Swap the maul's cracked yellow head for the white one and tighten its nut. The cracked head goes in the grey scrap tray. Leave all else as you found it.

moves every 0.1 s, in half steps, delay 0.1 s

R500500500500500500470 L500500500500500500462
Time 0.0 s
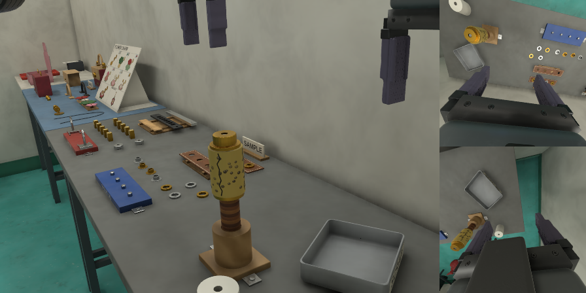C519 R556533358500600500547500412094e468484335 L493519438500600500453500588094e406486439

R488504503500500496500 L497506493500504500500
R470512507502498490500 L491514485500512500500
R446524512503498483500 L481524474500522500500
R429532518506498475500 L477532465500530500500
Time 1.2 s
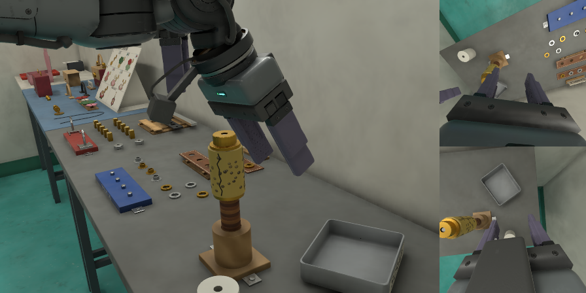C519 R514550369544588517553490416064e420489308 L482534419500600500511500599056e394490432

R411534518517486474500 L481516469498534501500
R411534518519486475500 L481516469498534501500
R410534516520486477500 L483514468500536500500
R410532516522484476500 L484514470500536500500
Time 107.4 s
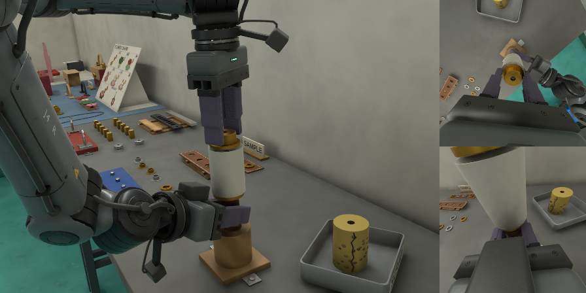C519 R503583404566534567571500430034e455492323 L499551401500600500448500414045e428490437

L500500500500432500500
L500502500500402500500
L500500500500392500500
L498500501500392500500
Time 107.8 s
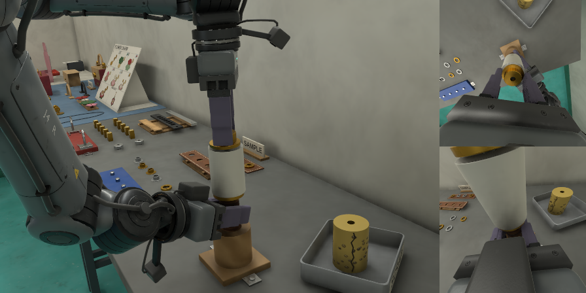C519 R503583404566534567571500430034e455492323 L499551401500600500501500400045e425490438

L500500500500394500500
L500500500500394500500
L501500502502394499500
L501500502502392499500
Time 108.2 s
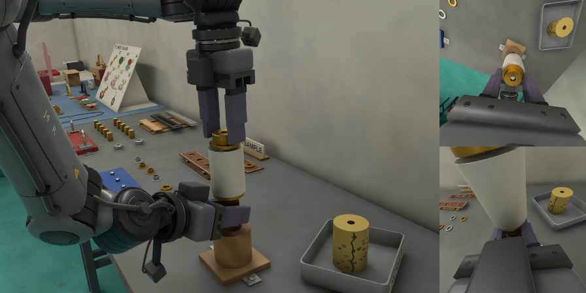C519 R503583404566534567571500430034e455492323 L499551401499600500574500432045e420491438

L500500500500392500500
L500500500500394500500
L500500500500394500500
L500500500500392500500
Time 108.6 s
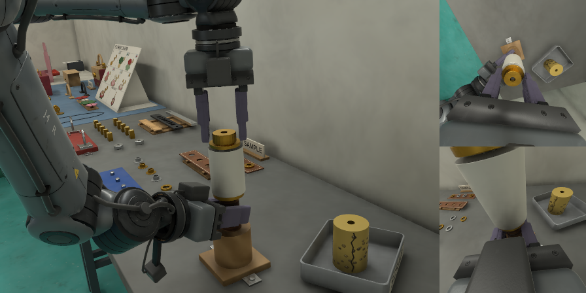C519 R503583404566534567571500430034e455492323 L499551402500600500600500508045e418492440

L500500500502392499500
L500500500502394499500
L500500500500394500500
L500500500500392500500
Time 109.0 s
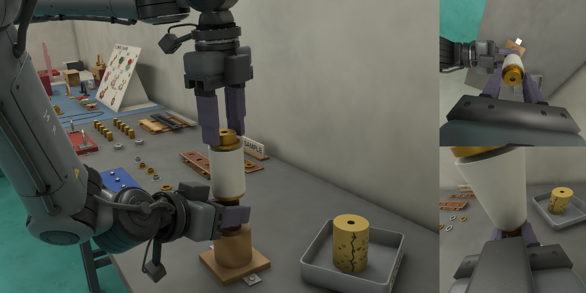C519 R503583404566534567571500430034e455492323 L499551401500600500562500578045e418492441

L501500502500392500500
L501500502500394500500
L500500500500394500500
L499500498500392500500
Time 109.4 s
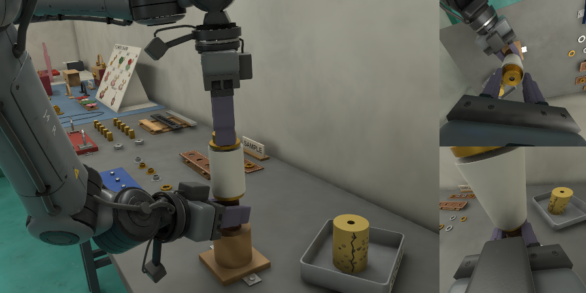C519 R503583404566534567571500430034e455492323 L499551402500600500485500599045e419491440

L500500500500392500500e523496487
L502500499500394500500
L500500500501394502500
L498500501501394502500
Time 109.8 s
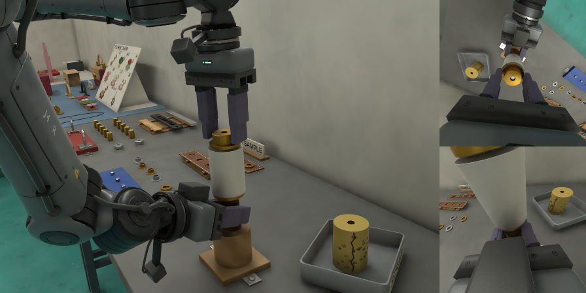C519 R503583404566534567571500430034e455492323 L499551401500600500417500556045e423491438

L501500502502392499500e516494488
L500500500500416500500
L500500500500462500500
hold
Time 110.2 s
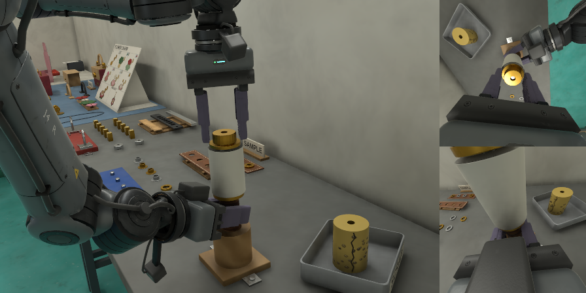C519 R503583404566534567571500430034e455492323 L499551401500600500400500492045e427490435

L500500500500500500500
hold
hold
L500500500500500500479
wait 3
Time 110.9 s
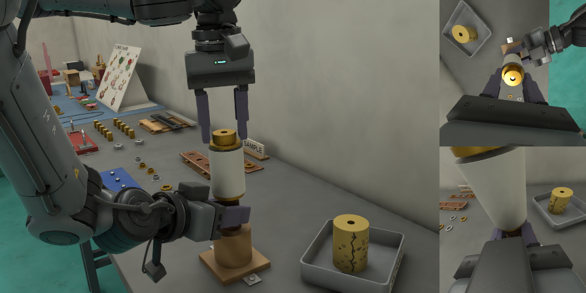C519 R503583404566534567571500430034e455492323 L499551401500600500400500491041e427490434

hold
hold
L500500500500526500500
L500500500500570500500
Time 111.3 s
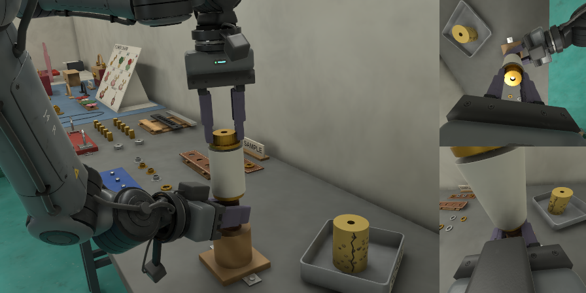C519 R503583404566534567571500430034e455492323 L499551401500600500400500493035e427490434

L500500500500600500500
L500500500500608500500
L500500500500608500500
L498500501500610500500
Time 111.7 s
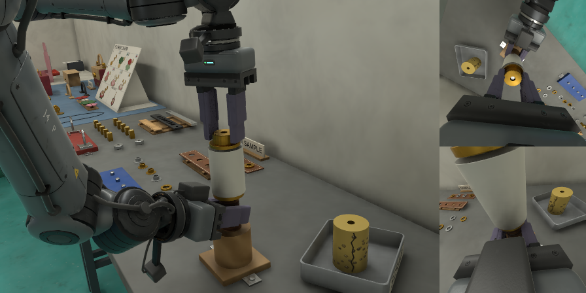C519 R503583404566534567571500430034e455492323 L499551401500600500422500562035e423491438

L498500501500610500500
L500500500500608500500
L500500500500608500500
L500500500500610500500
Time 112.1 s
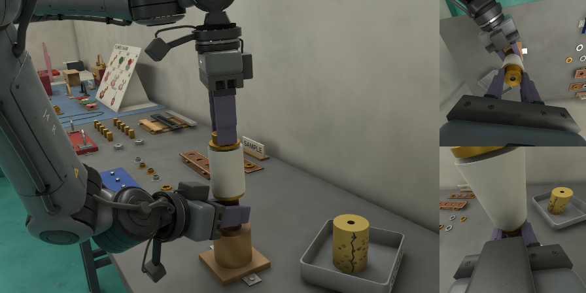C519 R503583404566534567571500430034e455492323 L499551401500600500494500600035e420491440

L500500500500610500500
L500500500500608500500
L500500500500608500500
L499500503500608500500
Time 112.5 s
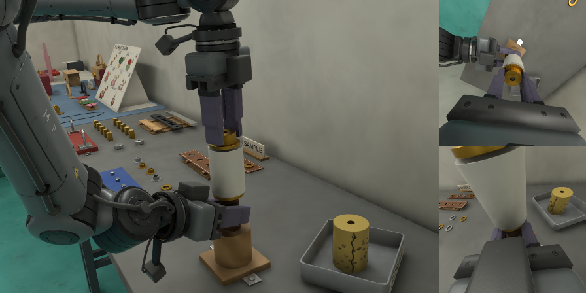C519 R503583404566534567571500430034e455492323 L499551401500600500570500572035e418492441

L500500500500610500500
L500500500500610500500
L500500500500610500500
L501500502500608500500
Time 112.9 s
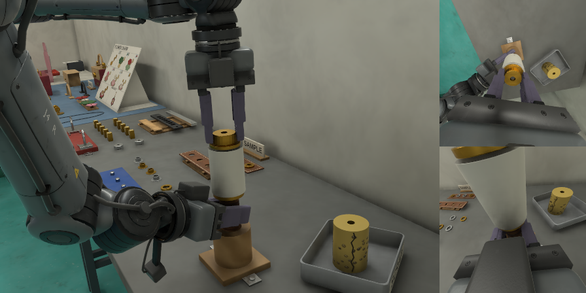C519 R503583404566534567571500430034e455492323 L499551401500600500600500496035e418491440

L500500500500608500500
L500500500500610500500
L498500501500610500500
L500500500500608500500
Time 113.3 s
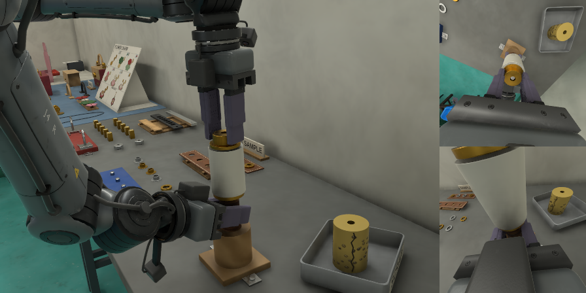C519 R503583404566534567571500430034e455492323 L499551401500600500564500423035e421491439

L500500500500610500500
L501500502500610500500
L501500502500608500500
L500500500500608500500e514498501
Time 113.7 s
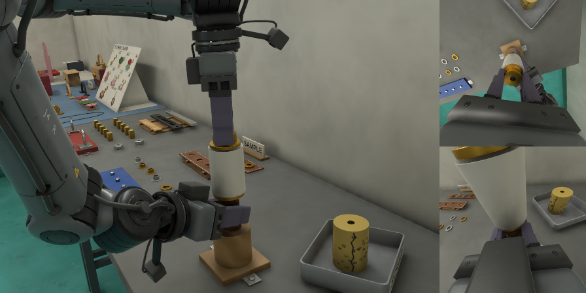C519 R503583404566534567571500430034e455492323 L499551401500600500486500401035e426490438

L500500500500584500500
L500500500500540500500
L501500502500510500500
hold
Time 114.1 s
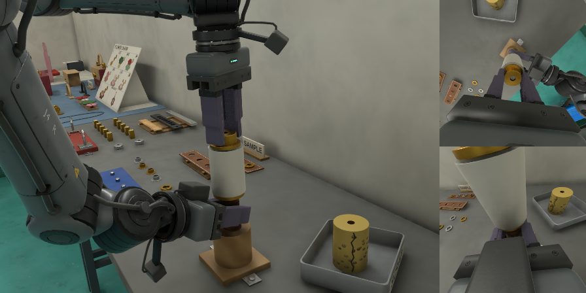C519 R503583404566534567571500430034e455492323 L499551402499600500441500419035e429489438

hold
L500500500500500500510
hold
hold
hold
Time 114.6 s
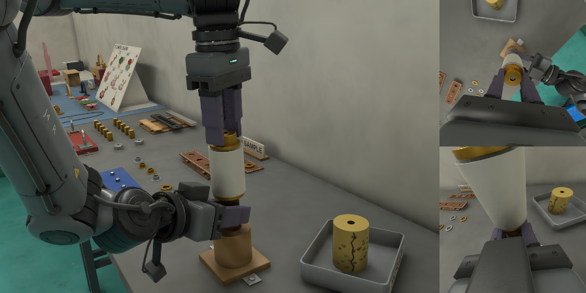C519 R503583404566534567571500430034e455492323 L499551401500600500441500419035e429489438

hold
hold
L500500500500474500500
L500500500500432500500
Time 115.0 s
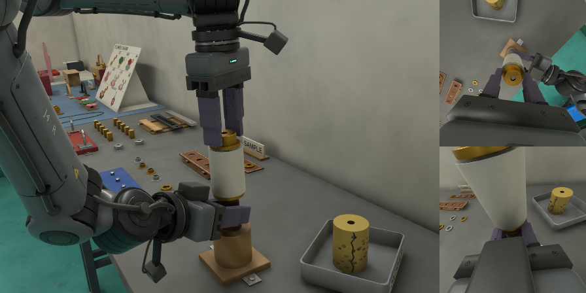C519 R503583404566534567571500430034e455492323 L499551402500600500441500419045e429489438

L500500500500402500500
L500500500500394500500
L500500500500394500500
L500500500500392500500
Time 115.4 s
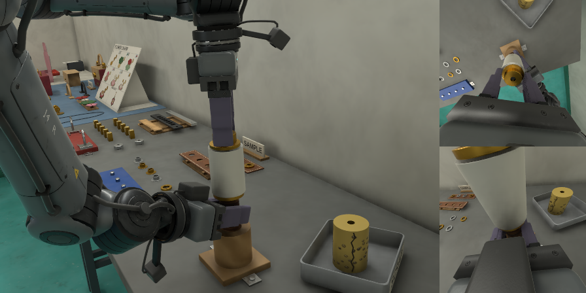C519 R503583404566534567571500430034e455492323 L499551401500600500502500400045e424490438

L500500500502392499500
L498500501502394499500
L500500500500394500500
L500500500500394500500
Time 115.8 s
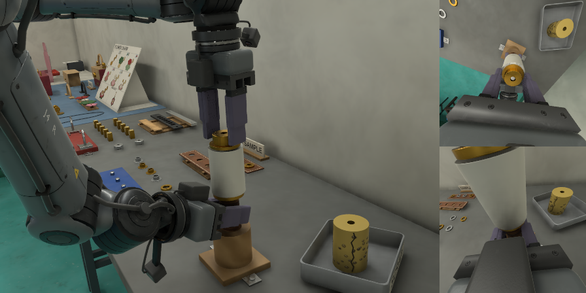C519 R503583404566534567571500430034e455492323 L499551401500600500574500433045e420491439

L501500502500394500500
L500500500500392500500
L500500500502392499500
L500500500502394499500
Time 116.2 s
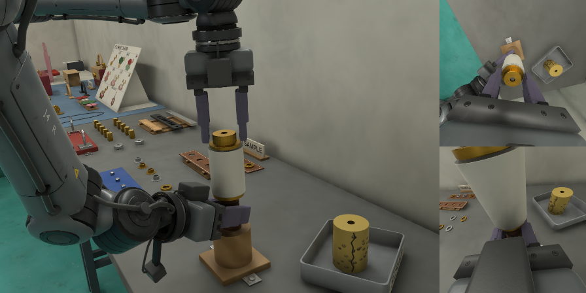C519 R503583404566534567571500430034e455492323 L499551402500600500600500509045e418491440

L501500502500394500500
L500500500500392500500
L500500500500392500500
L500500500500394500500
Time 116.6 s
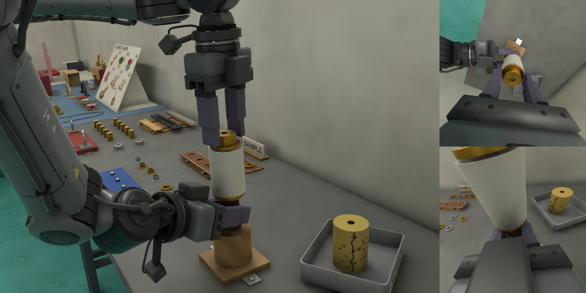C519 R503583404566534567571500430034e455492323 L499551401500600500561500579045e418492441

L500500500500394500500
L500500500500392500500
L500500500500392500500e522496490
L500500500500392500500
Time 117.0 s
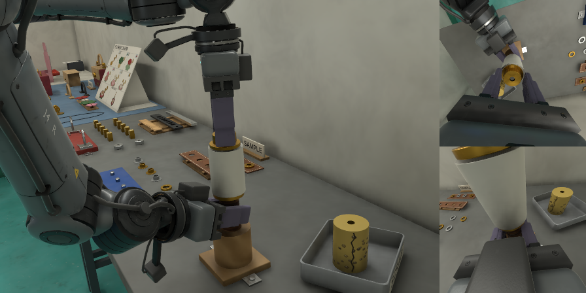C519 R503583404566534567571500430034e455492323 L499551401500600500484500599045e419491440

L502498499500394500500
L501500502501394502500
L500500500501392502500
L500500500500392500500
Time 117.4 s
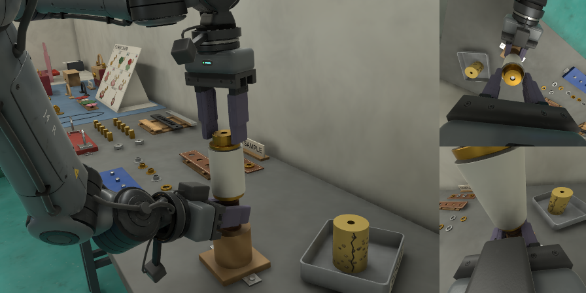C519 R503583404566534567571500430034e455492323 L499551401500600500417500555045e424490436

L500500500502418499500e509496492
L500500500501462502500
L499500503
L500500500500500500500
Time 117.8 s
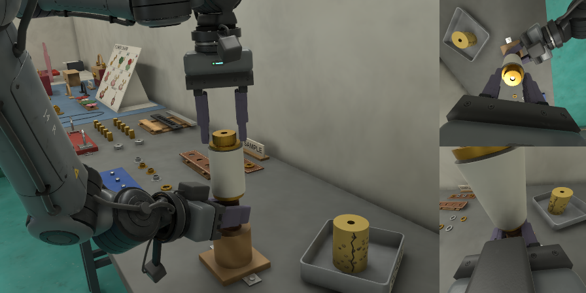C519 R503583404566534567571500430034e455492323 L499551402500600500400500500045e427489434

hold
L500500500500502500477
hold
hold
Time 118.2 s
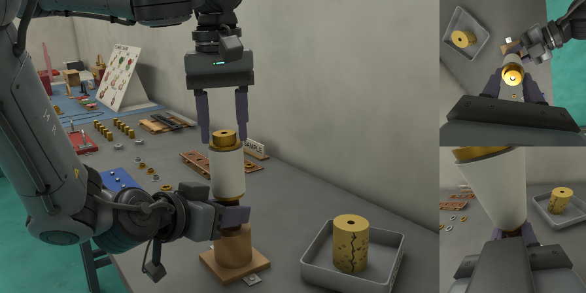C519 R503583404566534567571500430034e455492323 L499551401500600500400500500045e427490434

hold
hold
hold
L500500500500524500500
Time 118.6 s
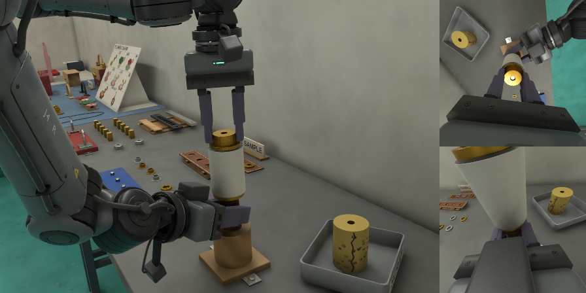C519 R503583404566534567571500430034e455492323 L499551402500600500400500501035e427490434

L500500500500568500500
L500500500500598500500
L500500500500608500500
L500500500500610500500
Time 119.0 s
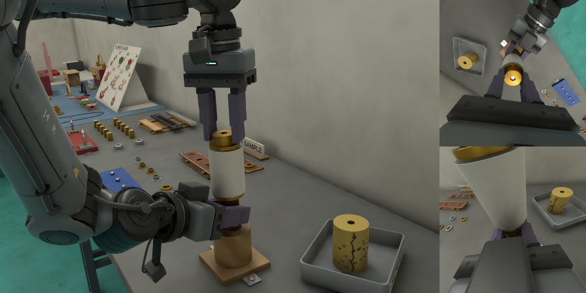C519 R503583404566534567571500430034e455492323 L499551402500600500415500552035e424490437

L498500501500608500500
L498500501500608500500
L500500500500608500500
L500500500500608500500
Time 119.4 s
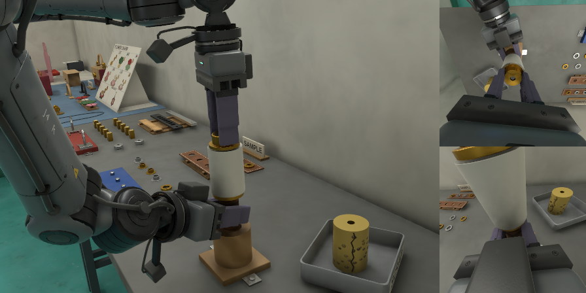C519 R502583404566534567571500430034e455492323 L499551402500600500482500598035e420491440

L499500498500608500500
L498500501500608500500
L498500501500608500500
L498500501500608500500
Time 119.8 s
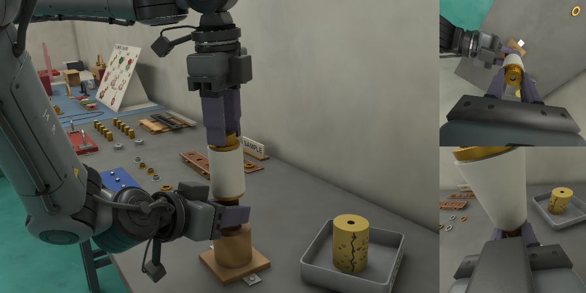C519 R502583404566534567571499430034e455492323 L499551401500600500560500580035e418491441

L500500500501610502500
L500500500501610502500
L498500501500608500500
L498500501500608500500
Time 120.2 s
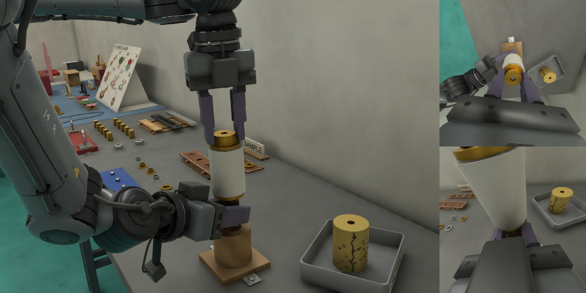C519 R503583404566534567571500430034e455492323 L499551401500600500600500509035e418491440

L498500501501608502500
L500500500501608502500
L498500501501608502500
L498500501500604500500
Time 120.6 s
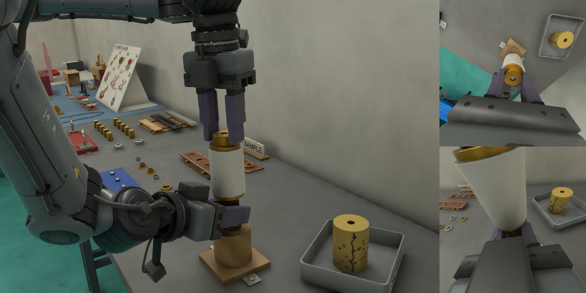C519 R503583404566534567571500430034e455492323 L499551401500600500574500433035e420491440

L500500500500594500500
L500500500501582502500
L500500500500574500500e511498498
L498500501500564500500
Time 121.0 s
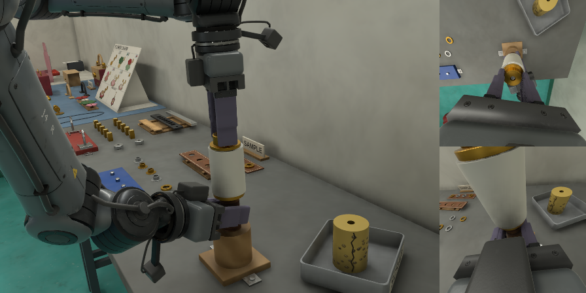C519 R502583404566534567571500430032e455492323 L499551401500600500515500401035e424490438

L498500501500556500500
L502500499500548500500
L502500499500538500500
L502500499500526500500
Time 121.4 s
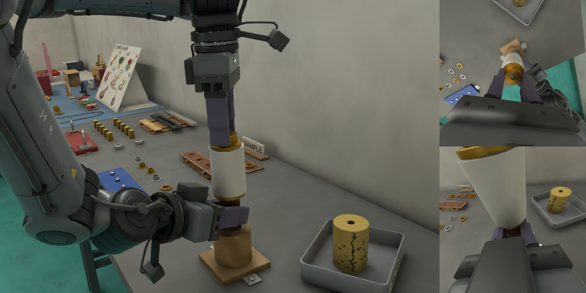C519 R502583404566534566571500429031e454491323 L499551402500600500476500403035e426490438

hold
hold
R502500499500500500500
hold
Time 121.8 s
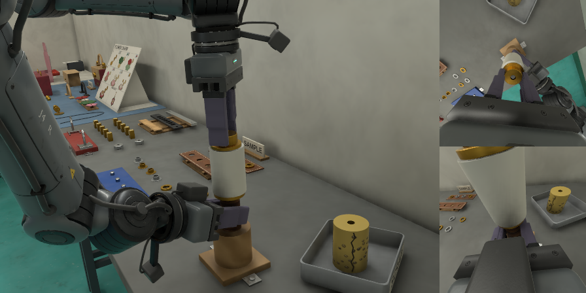C519 R502583404567534566570500428031e454491323 L499551402500600500470500405035e427490438

hold
hold
R502500499500500500500
hold
hold
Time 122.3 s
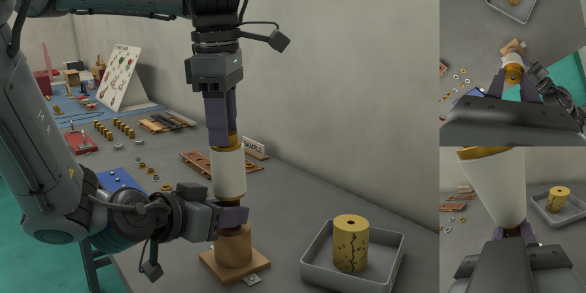C519 R502583404568534565569500428031e454491324 L499551401500600500469500405034e427490438

hold
R502500499500500500529 L502500499500502500522
hold
hold
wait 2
